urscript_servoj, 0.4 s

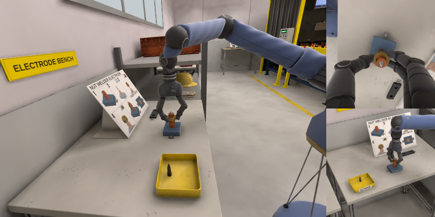R joints 121 24 -113 88 -81 29 143, 838 -117 81, 0 0 -100, 99 13 0, 31, tips 0 -27 176, 15 25 178, -15 28 178. Torso joints 454. Base. Camera 813 608 425, 8 -92 -38, -100 -6 -8
servoj([2.1140, 0.4118, -1.9806, 1.5277, -1.4175, 0.5003, 2.4918])
rq_move(203)
set_thumb([0.000, -0.027, 0.176])
set_index([0.015, 0.025, 0.178])
set_middle([-0.015, 0.028, 0.178])
set_torso([0.454])
set_base([0.000, 0.000, 0.0000])

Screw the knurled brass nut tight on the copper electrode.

servoj([2.1141, 0.4128, -1.9788, 1.5290, -1.4192, 0.5008, 2.4927])
rq_move(228)
set_thumb([0.000, -0.006, 0.168])
set_index([0.015, 0.009, 0.172])
set_middle([-0.015, 0.011, 0.172])
set_base([0.000, 0.000, -0.0005])
